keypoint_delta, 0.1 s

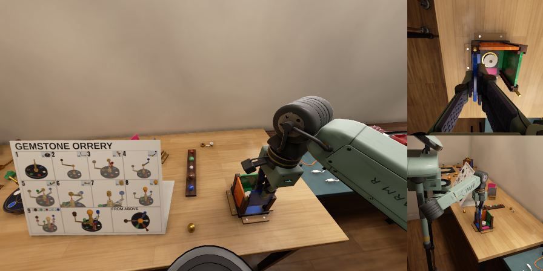R 172 371 206, 0 100 0, -10 0 99, 5. Base. Camera 512, 0 62 79, 100 0 0

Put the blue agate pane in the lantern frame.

R500525500499500505501500495 B500500500
